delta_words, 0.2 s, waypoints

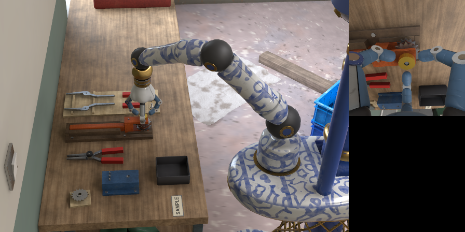R -98 1306 1627, 0 100 -2, 87 -1 -50, 44, tips 0 -30 133, 26 15 132, -26 15 133. Base. Camera 1375, 1 62 78, 100 -1 0

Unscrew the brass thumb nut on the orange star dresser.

R down 5 near 1 tipaway 0 close 15t500507500i491495500m509495500 B500500500
